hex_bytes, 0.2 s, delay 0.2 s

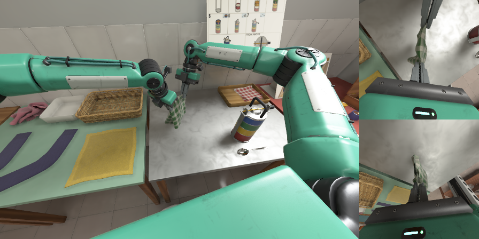R 18 370 519, -21 93 -31, 83 0 -56, 3. L -46 371 422, 22 93 30, 83 -1 -56, 2. Base. Camera 574, 0 73 68, 100 0 0

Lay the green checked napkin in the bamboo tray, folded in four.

7DD8477F18E6801A3DF1C7F57277DD7137F7A54FFF800800800
